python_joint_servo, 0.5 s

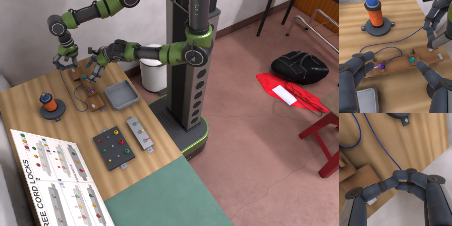R joints 9 -6 92 11 -94 12, 473 -261 74, 51 -6 -86, 78 -39 49, 0, tips 0 -3 129, 12 4 130, -12 4 131. L joints -54 -12 91 27 -24 87, 383 -130 109, 71 -22 -67, -34 -94 -4, 80, tips 0 49 145, 12 -48 146, -12 -48 146. Torso joints 799. Base. Camera 567 781 1018, -33 -45 -83, -81 58 0
right.servo_j([0.161, -0.101, 1.598, 0.185, -1.645, 0.201])
right.gripper.move(0.000)
right.move_thumb(0.000, -0.003, 0.129)
right.move_index(0.012, 0.004, 0.130)
right.move_middle(-0.012, 0.004, 0.131)
left.servo_j([-0.949, -0.208, 1.582, 0.467, -0.427, 1.510])
left.gripper.move(0.080)
left.move_thumb(0.000, 0.049, 0.145)
left.move_index(0.012, -0.048, 0.146)
left.move_middle(-0.012, -0.048, 0.146)
torso.move(0.799)
base.move(0.000, 0.000, 0.000)

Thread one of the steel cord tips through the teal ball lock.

right.servo_j([0.236, -0.191, 1.656, 0.507, -1.481, 0.638])
right.move_thumb(0.000, 0.000, 0.127)
right.move_index(0.012, 0.002, 0.129)
right.move_middle(-0.012, 0.001, 0.129)
left.servo_j([-0.948, -0.207, 1.580, 0.472, -0.427, 1.506])
left.move_thumb(0.000, 0.049, 0.146)
left.move_index(0.012, -0.048, 0.147)
